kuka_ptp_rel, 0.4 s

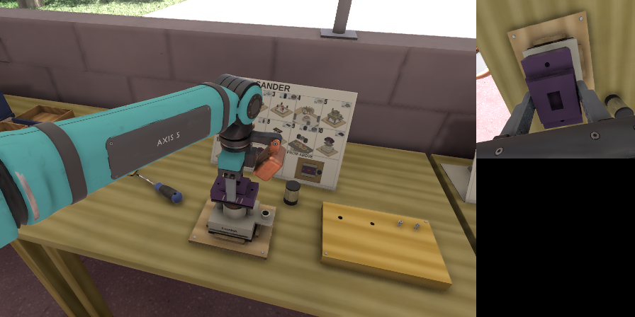R joints 13 -6 104 0 82 68, 581 -116 984, 0 0 -100, 99 16 0, 57. Camera 138 -316 1434, 73 32 -60, 41 -91 1

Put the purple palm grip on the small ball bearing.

PTP_REL {A1 -0.10, A2 0.03, A3 0.35, A4 -0.10, A5 -0.38, A6 -0.37}
GRIP(47.4)
